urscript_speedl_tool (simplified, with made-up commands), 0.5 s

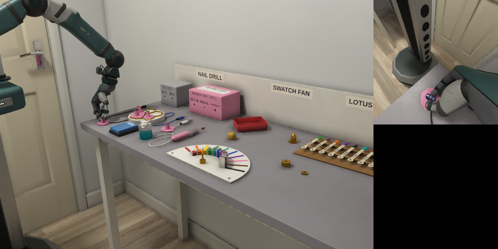R -357 447 1383, 19 80 -57, -77 48 42, 5, tips 15 32 124, 16 61 125, 7 44 74. Base. Camera 1273, -2 34 94, 100 5 0

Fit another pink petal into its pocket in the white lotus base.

speedl(in_tool([0.003, -0.005, -0.007, 0.00, 0.00, 0.00]), a=5)
rq_move(255)
set_thumb([0.002, 0.015, -0.006])
set_index([0.003, -0.016, -0.006])
set_middle([0.000, 0.000, -0.008])
set_base([0.000, 0.000, 0.000])
